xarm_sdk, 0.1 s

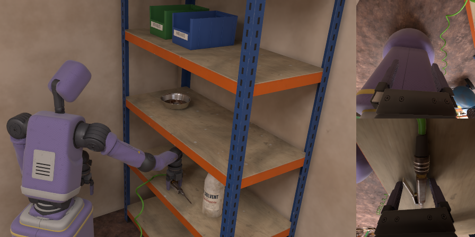R 402 -415 463, 0 -1 -100, 71 -71 0, 56. L 225 -28 477, -1 0 -100, 0 -100 0, 68. Camera -1125 -733 1526, 89 18 -41, 22 -97 4
right.set_servo_cartesian([402.3, -414.9, 463.3, 179.9, 0.4, 45.0])
right.set_gripper_position(703)
left.set_servo_cartesian([224.5, -27.9, 477.0, -179.7, 0.4, 0.0])
left.set_gripper_position(850)

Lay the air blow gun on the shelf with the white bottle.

right.set_servo_cartesian([401.5, -413.6, 479.8, 179.9, 0.4, 45.0])
left.set_servo_cartesian([224.6, -27.9, 477.0, -179.7, 0.4, 0.0])
